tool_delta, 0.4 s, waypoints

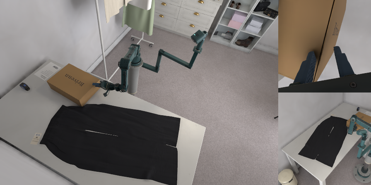R -299 1153 898, -92 28 28, -36 -88 -31, 36. Camera 2021, 6 81 59, 100 -7 0

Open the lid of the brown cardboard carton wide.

R485526506500500500499
